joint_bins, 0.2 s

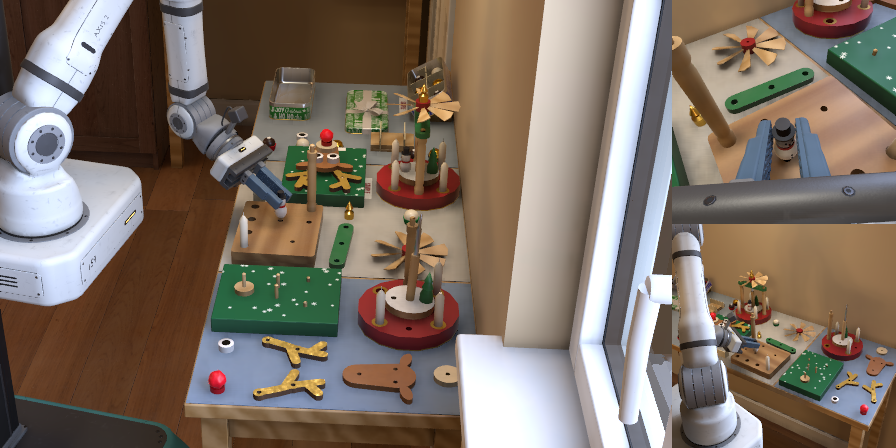R joints -56 35 142 -105 60 -3, 421 205 72, 83 -27 -49, -31 -95 0, 19. Torso joints 437. Camera 940 -1465 1052, -21 84 -51, 97 25 2

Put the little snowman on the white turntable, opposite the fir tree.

154 120 129 106 124 121 27 128
